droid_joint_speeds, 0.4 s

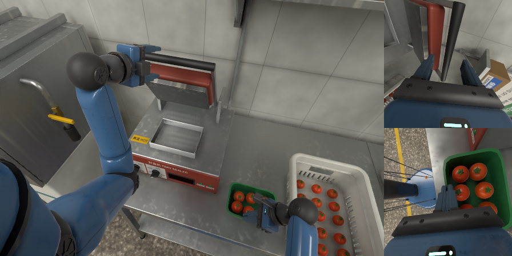R joints 1 -8 110 33 -99 95, 391 -103 121, 3 53 -85, 100 0 3, 3. L joints 20 33 138 29 -106 -91, 578 281 578, 90 -18 -40, 41 -1 91, 65. Torso joints 830. Camera 105 22 903, 62 19 -76, 29 -96 0

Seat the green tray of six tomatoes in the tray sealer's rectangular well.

[-0.13, 0.31, 0.28, 0.07, -0.43, 0.44, 1.00, 0.00, 0.00, 0.00, 0.00, 0.00, 0.00, 0.30, 0.000]
